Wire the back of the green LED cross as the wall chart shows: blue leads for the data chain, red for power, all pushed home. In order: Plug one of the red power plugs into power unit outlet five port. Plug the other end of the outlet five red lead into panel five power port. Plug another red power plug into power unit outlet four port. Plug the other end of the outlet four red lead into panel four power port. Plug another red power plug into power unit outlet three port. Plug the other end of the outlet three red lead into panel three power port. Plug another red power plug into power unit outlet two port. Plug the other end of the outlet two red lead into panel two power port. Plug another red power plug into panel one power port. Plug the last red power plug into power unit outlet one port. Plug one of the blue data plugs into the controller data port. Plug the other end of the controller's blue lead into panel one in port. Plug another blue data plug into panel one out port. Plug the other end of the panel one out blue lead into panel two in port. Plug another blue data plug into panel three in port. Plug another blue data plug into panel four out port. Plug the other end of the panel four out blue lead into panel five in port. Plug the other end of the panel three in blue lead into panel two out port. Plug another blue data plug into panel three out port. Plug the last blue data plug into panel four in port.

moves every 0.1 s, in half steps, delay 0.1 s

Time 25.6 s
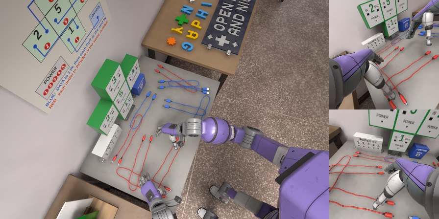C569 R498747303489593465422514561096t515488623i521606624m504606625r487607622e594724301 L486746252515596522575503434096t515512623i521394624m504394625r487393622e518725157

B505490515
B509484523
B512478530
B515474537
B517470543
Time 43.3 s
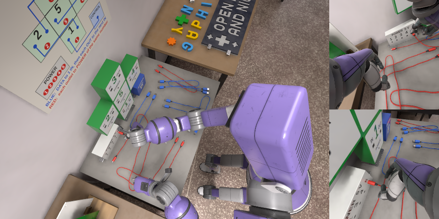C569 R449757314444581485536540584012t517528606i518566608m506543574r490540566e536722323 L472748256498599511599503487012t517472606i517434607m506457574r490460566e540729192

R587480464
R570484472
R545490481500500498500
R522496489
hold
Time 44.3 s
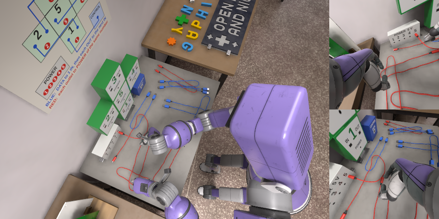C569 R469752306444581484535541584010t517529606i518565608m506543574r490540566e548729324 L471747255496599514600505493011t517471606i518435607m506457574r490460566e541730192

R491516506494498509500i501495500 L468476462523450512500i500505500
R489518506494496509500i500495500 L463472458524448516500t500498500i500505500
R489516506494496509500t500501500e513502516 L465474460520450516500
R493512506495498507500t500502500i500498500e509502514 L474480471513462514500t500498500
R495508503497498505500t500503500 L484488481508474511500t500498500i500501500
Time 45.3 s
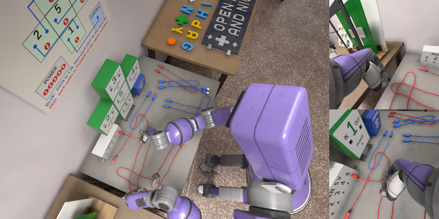C569 R465757308437574477528549582000t518536606i519556607m506543574r490540566e552731328 L460739244471592526588515545000t518465606i519444607m506457574r490460566e547734198

Rt500500501m500500501r500500501 B502495489
Rr500500501 B506487473
B509479457
L497500507500500500500 B509476453
B508479460
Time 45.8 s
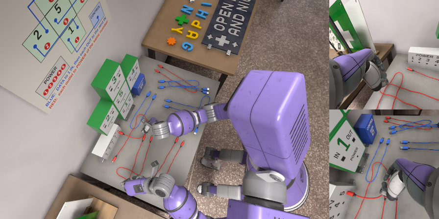C569 R468757325435574483536549580000t518536606i519557607m506543575r490540566e556731335 L457739262473592529592515537000t518464607i519442608m506457575r490460566e542734206

B505488476
L501500496
hold
hold
hold
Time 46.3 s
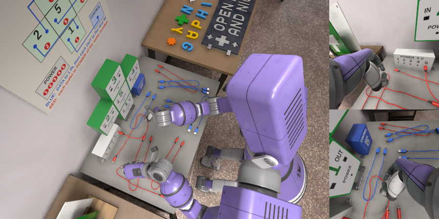C569 R471757336435574487540549577000t518536606i519557607m506543575r490540566e560731344 L456739274475592531594515532000t518464607i519442608m506457575r490460566e536734216

hold
hold
hold
R498500500 L490512500502488500500
L480524502505474497500
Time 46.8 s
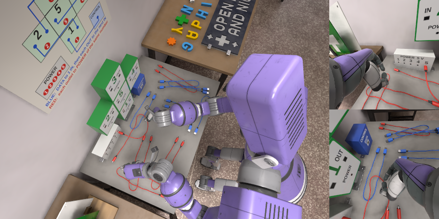C569 R471757337435574487540549577000t518536606i519557607m506543575r490540566e560731344 L456740274475592530593515532000t518464607i519442608m506457575r490460566e536734216

R496500503 L470536504507460494500e495506548
R495500503 L462544504509450496500e479498545
R493500504498500502500 L458548506511448496500e464490536
R495500503 L455550509512448498500e455482538
R496500503 L446548517510450498500e444474546
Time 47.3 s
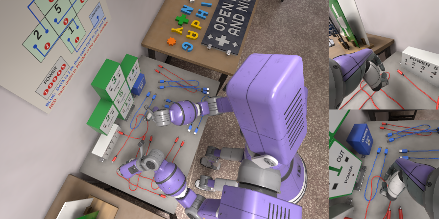C569 R470757337434574486540550577000t518536606i519557607m506543575r490540566e560731344 L447750275467591527574507567000t518464607i519442608m506457575r490460566e532734226

L440548526508452498500e439466559
L433544534506458499500e440462575
L436540535506464499500e450458584
L453530528506474499500
L469518518504482499500
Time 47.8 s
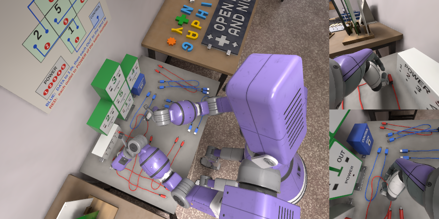C569 R470757337434574486540550577000t518536606i519557607m506543575r490540566e559731344 L431762282460590518543501590000t518464607i519442608m506457575r490460566e518725243

L487510509
hold
L500502500500500500500
hold
hold
L487518505
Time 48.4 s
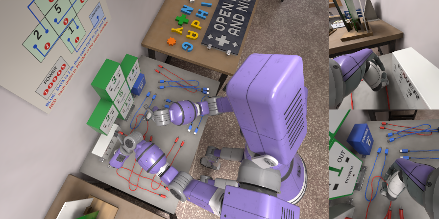C569 R470757337434574486540550577000t518536606i519557607m506543575r490540566e559731344 L428764284459590517538500592000t518464607i519442608m506457575r490460566e515721250

L477536509e479476518
L477540509e475472515
L487534505e479478508
L496528501500500500500e488488502
L504520497e495498497
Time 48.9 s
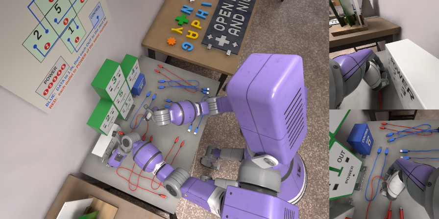C569 R470757337434574486540550577000t518536606i519557607m506543575r490540566e560730344 L424772285459590517538500592000t518464607i519442608m506457575r490460566e510716253

L513512493
L524508489
L530504488
L532504487
L530500488t499499500i499500500
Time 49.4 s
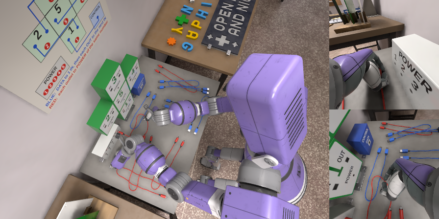C569 R470757337434574486540550577000t518536606i519557607m506543575r490540566e560730344 L428774283459589517538500592000t518464607i519442608m506457574r490460566e512719249

L524494489
L513474493
L502454498
L496448501
L494454501
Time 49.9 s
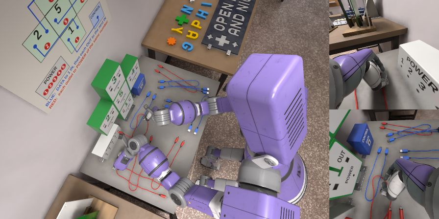C569 R470757337434574486540550577000t518536606i519557607m506543575r490540566e560730344 L432767282459590517538500592000t517463607i518442608m506457574r490460566e515723244

L496472501
hold
hold
hold
R500498502504492499500t500494500i499506500 L507498507504486501500t500506500i499495499e496494511
R503496504507484496500t500491500i499509500 L513498512506472501500t500509501i499492500
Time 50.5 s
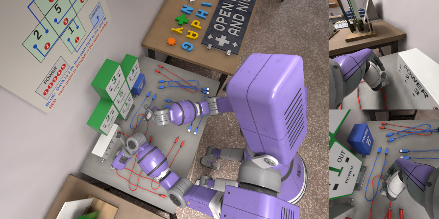C569 R470757337434574486540550577000t518536606i519557607m506543575r490540566e560730344 L432762282459590517538500592000t517463607i518442608m506457574r490460566e514722244

R504494507509476496500 L520498516511460502500i499493500
R503492505512472498500t500496500 L524498518513452504500t500504499e498482551
R504492507514470497500 L526496519513446505500t500501499e487472547
R503492505514470497500 L524496520513444505500e480466545
R503492505514470497500 L522496518511446506500e480464543
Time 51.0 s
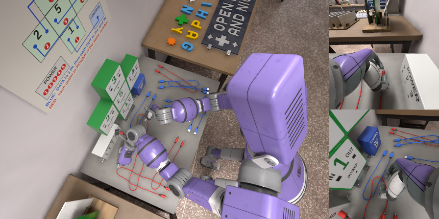C569 R471755339439577480524541588012t518528606i518566607m506543575r490540566e561729350 L436761285451587509503491600011t517472606i517434608m506457575r490460566e513718254

R503492505512472500500 L522496518509452506500e483464538
R503494505508478500500 L517496513507462505500e485468527
R503496504506486501500 L510498508505474503500e489478516
Le493488507
L502500502
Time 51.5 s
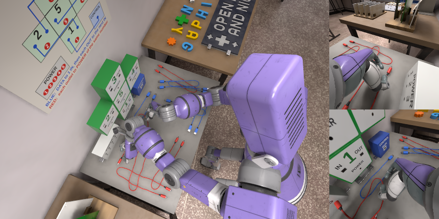C569 R472754340445580475504532595012t518528606i518566607m506543575r490540566e564727357 L441760289446584496466482592011t517472606i517434608m506457575r490460566e509710262

L500500500500500500500
hold
hold
B499500501
B496499509
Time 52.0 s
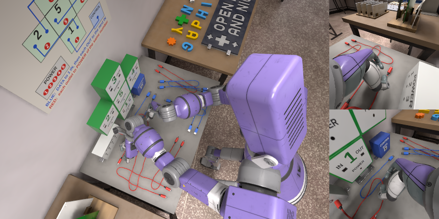C569 R472754340445580475504532595012t518528606i518566607m506543575r490540566e564727357 L441761289446584495464482592011t517472606i517434608m506457575r490460566e509710263

B489498524
B481496541
R504498499 B474495554
B469494564
B467493570
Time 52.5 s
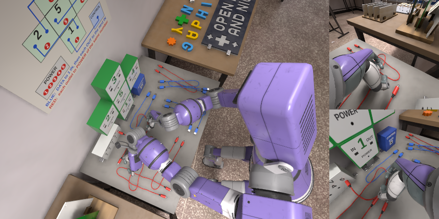C569 R473754323448580469492532594012t518528606i518566607m506543575r490540566e562727353 L449761269447584488453482586011t517472606i517434608m506457575r490460566e517710254

B467492571
B469493566
B473494556
B480496542
B488497527
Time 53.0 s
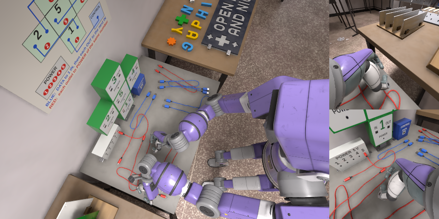C569 R481753295457580458470532590012t518528606i518566607m506543575r490540566e561727344 L470760236451584477434482573011t517472606i517434608m506457575r490460566e540710236

hold
hold
hold
hold
L502498500
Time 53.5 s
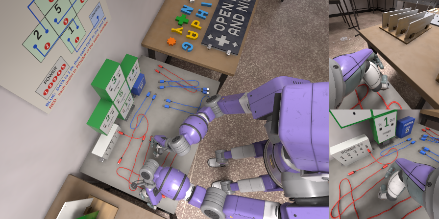C569 R481754291458580456467532589012t518528606i518566607m506543575r490540566e560727342 L472761233452584475432482571011t517472606i517434608m506457575r490460566e545710234

hold
hold
R480498500501486496500 L487490505510502498500
R457496500502470491500 L473478509520504498500e477472488
R435494501502456489500 L458466515530504498500e467456480
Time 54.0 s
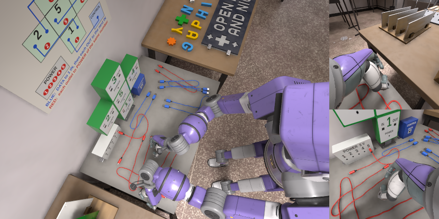C569 R479753291463581454462532587012t518528606i518566607m506543575r490540566e559727342 L471759233452585479433479571011t517472606i517434608m506457575r490460566e545709234

R424498499504448489500 L455462517536504495500e463448481
R414502497507444496500 L458458523538502496500e466448484
R413510493511444504500 L470458522533500500500e475456487
R413518491511448514500 L480462520527496501500e484466489
R412526487511454522500 L486470521523494502500e488476490
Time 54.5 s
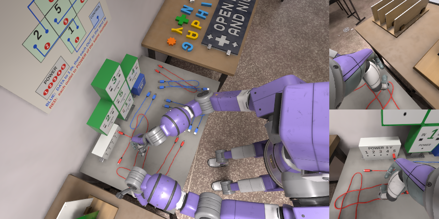C569 R459755290489586449427528563012t518528606i518566607m506543575r490540566e546716343 L461749240453588506433460563011t517472606i517434608m506457575r490460566e537697230

R413536483512466530500 L493480516516494501500e492486491
R420536479511480534500 L495488507e496492493
R441530481508490529500 L498496500502498502500e497496496
R461524488506494521500 L500500500
R478510492503498514500
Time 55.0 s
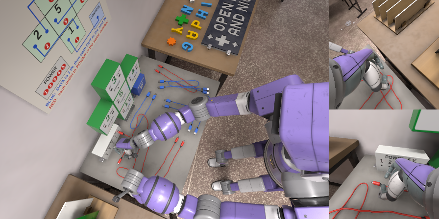C569 R440763286480587454411504546012t518528606i518566607m506543575r490540566e538712333 L460745242452587512431454556011t517472606i517434608m506457575r490460566e535693228

hold
hold
hold
hold
Re507514486
Re514522477
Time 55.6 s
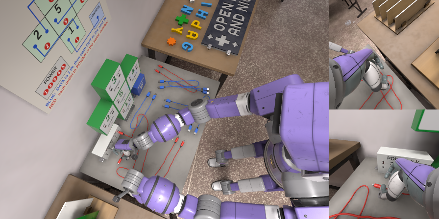C569 R438764285477586455411500545012t518528606i518566607m506543575r490540566e538711330 L460745242452587512431454556011t517472606i517434608m506457575r490460566e535693228

Re515522473
Re513518473
Re511514475
R500502500
hold
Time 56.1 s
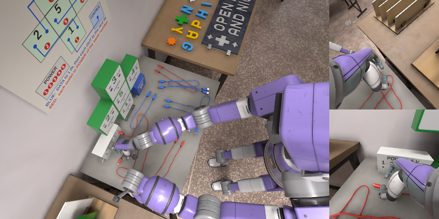C569 R438764285477586454411500545012t518528606i518566607m506543575r490540566e541716324 L460745243452587512431454556011t517472606i517434608m506457575r490460566e535693228

hold
R500502498502502500500
R498512492511504494500
R495524485518508490500
R492532481522510489500
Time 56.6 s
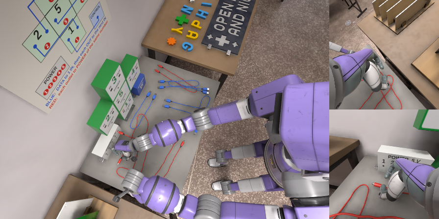C569 R438766285479589459412500547012t518528606i518566607m506543575r490540566e540715322 L460745243452587512431454556011t517472606i517434608m506457575r490460566e535693228

R494534481520508490500
R496528489513506493500
R497522495
hold
hold
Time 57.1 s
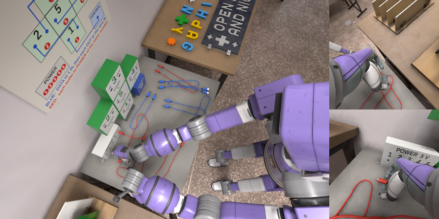C569 R436774282482594471414500552012t518528606i518566607m506543575r490540566e534707309 L460745242452587512431454556011t517472606i517434608m506457575r490460566e535693228

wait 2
Rt500503500i500498500
Rt500505500i500495500
hold
Ri501495500
Ri501495500
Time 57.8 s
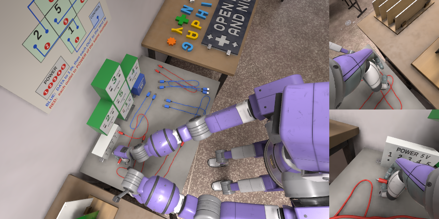C569 R436773282482594471414500552006t518532606i518562608m506543575r490540566e534706309 L460745243452587512431454556011t517472606i517434608m506457575r490460566e535693228

Rt500501500i501495500
Rt500502500i500495500
Ri499500500
Rt500502499i500498499m500500499
R500502500t500505497i501495496m500500497r500500497
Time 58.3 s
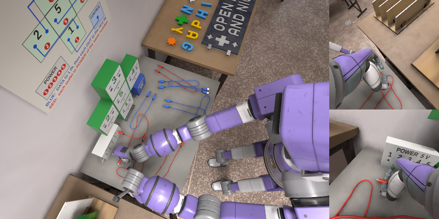C569 R436773282482594471414500552002t517534606i518558608m506543575r490540566e534706309 L460745242452587512431454556011t517472606i517434608m506457575r490460566e535693228

Rt501507496i502492495
Rm500500497r500500497
R500498500t501507497i502492497m500500497r500500497
R500486500i501492497m500500497
R500472500m500500497r500500497
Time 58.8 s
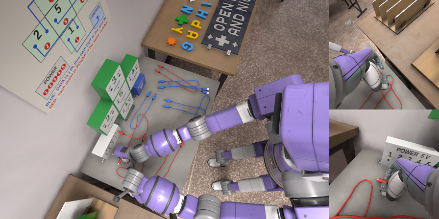C569 R436773282482594471414500552001t518534606i520557607m507543570r490540562e534706309 L460745242452587512431454556011t517472606i517434608m506457575r490460566e535693228

R500458500500498500500t500508496m500500497r500501497 Le497494495
R502454500
R500462500m500500497r500501497
R500476500
R500488500
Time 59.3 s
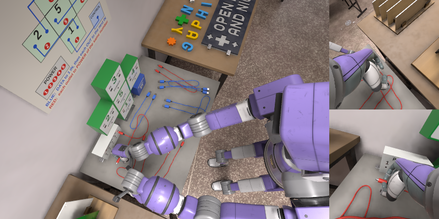C569 R436763282482594471414500551000t518534606i519557608m507543566r490541557e536709313 L460745243452587512431454556011t517472606i517434608m506457575r490460566e534692227

R500496500500500498500i501492495m500501498r500501499
hold
hold
hold
R517496513495506513500 L499490504506506499500e497494486
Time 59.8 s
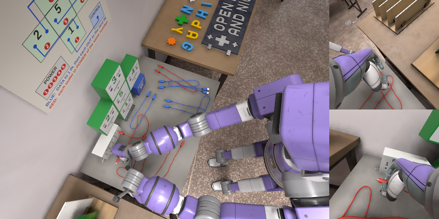C569 R436762282483594471414500551001t518534606i518556608m507544563r490542556e535709313 L460745242452587512431454556011t517472606i517434608m506457575r490460566e534692227

R534490528489514529500 L498480511514512497500e495490476
R554488546486520542500 L497472515520518498500e497490474
R562480553484522552500e604580579 L498466519524522497500e498492478
R568480554485520556500e610566572 L497464517525524495500
R570482553487518558500e614558548 L496464519525526495500
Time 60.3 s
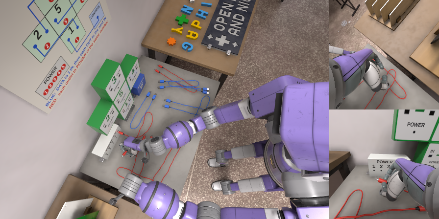C569 R446758291450580466426480564001t518535606i518556608m507544563r490542556e552725327 L459739247457584532438447558011t517472606i517434608m506457575r490460566e534691222

R566478552491514557500e609546525 L496464519526524497500
R561482549494512552500 L497470517524522495500
R550486537498508541500e579526496 L496476513518518496500
R533492524500504529500e550514494 L498484511512512498500
R517496513499502516500e526506497 L499494504506508499500
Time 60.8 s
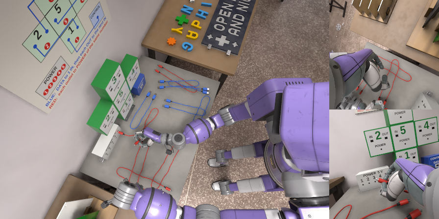C569 R460752303419549469446456572001t518535606i519556608m507544563r490542556e578736334 L459731252468577555448437558011t517472606i517434608m506457575r490460566e532686221

hold
hold
hold
B501501499
B503505493
B507512483
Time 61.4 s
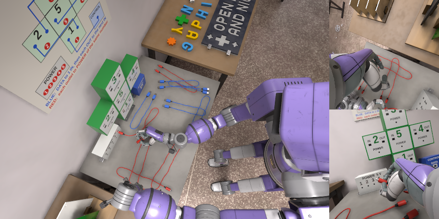C569 R461752304416545469449454573001t518535606i519556608m507544563r490542556e581737333 L459730252470576557449437558011t517472606i517434608m506457575r490460566e532685221

L500500498 B513520470
B517527461
B519530458
B519530457
B517526461
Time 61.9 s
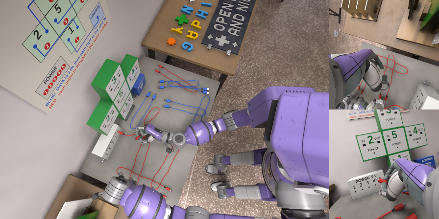C569 R460752309413545478457454578001t518535606i518556608m507544563r490542556e582737326 L452730258476577560455437563011t517472606i517434608m506457575r490460566e521686219

B513520470
B508512482
hold
hold
hold
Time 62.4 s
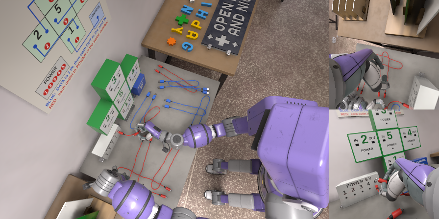C569 R458752314412545487464454581001t518535606i518556608m507544563r490542556e582737319 L445730264482577562461437567011t517472606i517434608m506457575r490460566e511685219

hold
hold
hold
hold
R504486507501514496500e493500497 L502494508502500500500
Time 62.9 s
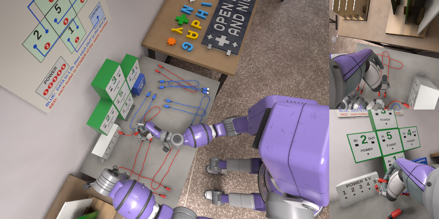C569 R458752314412545487464454581001t518535606i518556608m507544563r490542556e582737319 L446730264481577562461437567011t517472606i517434608m506457575r490460566e511685219

R509470514504528491500e485498497 L503486516504500499500
R513456522505542487500e471494496 L502478522504500501500
R516448527507550482500e450488496 L504476528506500501500
R516446529504556479500e434482497 L506474531506500501500
R517444533502556477500e420476498 L506474531506500501500
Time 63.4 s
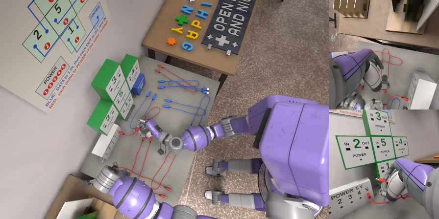C569 R461744320416553512483454587001t518535606i519556608m507544563r490542556e576736319 L446726268481574564461434565011t517472606i517434608m506457575r490460566e511684220

R516444538495554475500e416468501 L504476532508500500500
R515440544489552474500e418466488 L502476532508500500500e495482507
R514438550480550471500 L503476534508500500500e495478503
R513442556476548470500e426464466 L504478532508500500500e495480503
R507450554474540475500 L504480532508500500500e497482505
